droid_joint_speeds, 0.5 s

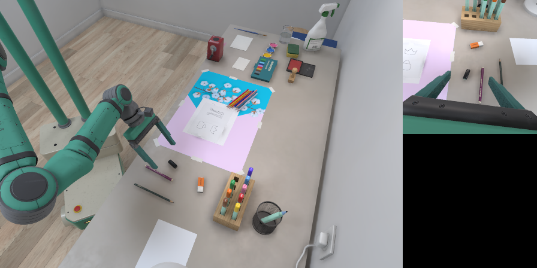R joints -7 76 -115 136 -149 94 109, 275 416 78, 41 35 -84, 64 -77 -1, 112. Camera 821 356 891, -57 23 -79, 36 93 1

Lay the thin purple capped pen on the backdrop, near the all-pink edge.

[0.22, 0.02, -0.15, 0.10, -0.11, -0.08, -0.03, 0.12]
